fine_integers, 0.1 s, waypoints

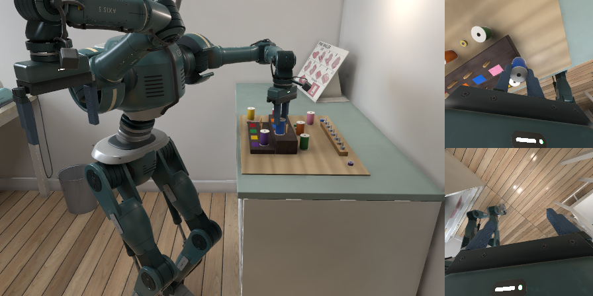R 340 -486 338, 0 0 -100, 0 -100 0, 110. L 381 286 137, 0 0 -100, -15 -99 0, 31. Base. Camera 934 -822 568, -54 74 -40, 81 59 0
33996,-48595,33801,-31412,-7,8,11000,38149,28628,13749,31300,-2300,-10,3087,0,0,0

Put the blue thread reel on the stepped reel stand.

33993,-48584,33808,-31417,-7,7,11000,36414,33232,15549,31361,-1206,-8,2669,13,-28,-5
